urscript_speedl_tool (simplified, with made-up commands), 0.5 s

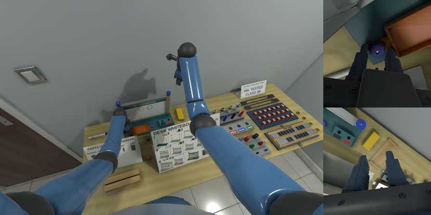R 106 523 612, 0 96 29, 48 -26 84, 33. L -245 879 469, 0 100 0, 93 0 -38, 33. Base. Head 0 52. Camera 918, 0 78 62, 100 0 0

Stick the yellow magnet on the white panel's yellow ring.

right: speedl(in_tool([0.000, 0.000, 0.000, 0.00, 0.00, 0.00]), a=5)
right: rq_move(167)
left: speedl(in_tool([0.000, -0.001, 0.001, 0.00, 0.00, 0.19]), a=5)
left: rq_move(208)
set_base([0.000, 0.000, 0.000])
set_head([0.00, 0.00])
